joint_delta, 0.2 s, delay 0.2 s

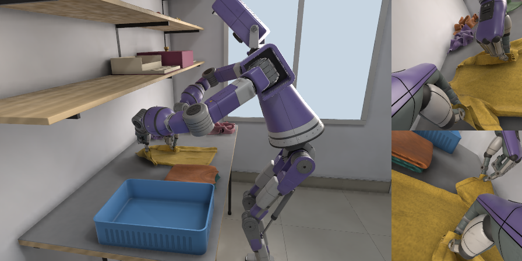R joints 101 31 -113 87 83 -24 -6, 506 -24 44, 0 0 -100, 43 90 0, 0, tips 16 40 123, 16 55 124, 7 45 63, -10 43 56. L joints 79 38 -63 72 91 -51 -43, 589 140 98, 4 -7 -100, -49 87 -8, 0, tips 16 -40 122, 17 -54 124, 6 -45 63, -10 -43 56. Torso joints 453. Base. Camera 112 1211 569, 20 -93 -32, -98 -20 -3

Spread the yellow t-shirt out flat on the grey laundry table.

R534532500528536488483500t501513496i502487495m500500500r500500500 L499499500499500500500500t501489496i502512495m500500500r500500500 B500500500
